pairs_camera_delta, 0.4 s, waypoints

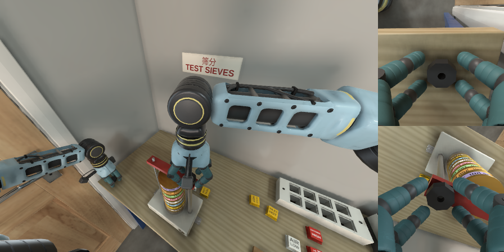R 3 135 340, -1 79 61, -100 -5 5, 25, tips 19 -21 131, 19 20 131, -19 21 131, -19 -21 131. L -376 263 620, 0 79 61, -85 -32 42, 33, tips 19 25 131, 19 -25 131, -19 -25 131, -19 25 131. Base. Camera 602, 0 -79 -61

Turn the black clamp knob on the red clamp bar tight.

R: position x=+0 y=+2 z=+2 rotation rx=-0.1 ry=-34.1 rz=-26.2 grip=+1 thumb thumb_x=+0 thumb_y=+1 thumb_z=-1 index index_x=+0 index_y=+0 index_z=+0 middle middle_x=+0 middle_y=+0 middle_z=+0 ring ring_x=+0 ring_y=+0 ring_z=+0 | L: grip=+1 thumb thumb_x=+0 thumb_y=+1 thumb_z=+0 index index_x=+0 index_y=+0 index_z=+0 middle middle_x=+0 middle_y=-1 middle_z=+0 ring ring_x=+0 ring_y=+0 ring_z=+0 | base forward=+0 left=+0 turn_left=+0.0
